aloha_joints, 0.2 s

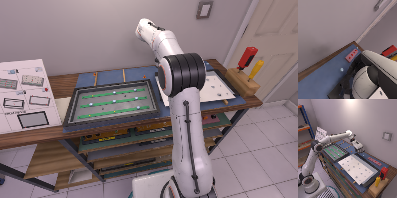R joints -2 31 69 -66 90 60, 740 -113 60, 0 -3 -100, 24 -97 3, 8, tips 24 45 155, 25 88 157, 9 62 105, -14 57 93, -30 56 85. Torso joints 320. Base. Head -11 46. Camera 21 140 538, 68 -14 -72, -20 -98 0
[-0.031, 0.535, 1.196, -1.149, 1.572, 1.045, 0.06, 0.024, 0.045, 0.155, 0.025, 0.088, 0.157, 0.009, 0.062, 0.105, -0.014, 0.057, 0.093, -0.030, 0.056, 0.085, 0.320, 0.000, 0.000, 0.000, -0.200, 0.801]

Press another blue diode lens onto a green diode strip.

[0.024, 0.602, 1.126, -1.146, 1.541, 1.031, 0.06, 0.025, 0.045, 0.155, 0.024, 0.088, 0.157, 0.009, 0.062, 0.106, -0.014, 0.057, 0.093, -0.030, 0.056, 0.084, 0.320, 0.000, 0.000, 0.000, -0.199, 0.800]
